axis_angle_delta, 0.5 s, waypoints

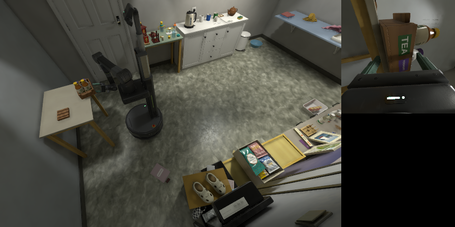R 437 -285 785, 94 -2 33, -33 1 94, 102. Base. Camera 74 1169 1949, -23 -52 -83, -91 41 -1

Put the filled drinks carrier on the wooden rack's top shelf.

position: 3.7 -0.1 1.6
base: 0.0 0.0 0.0
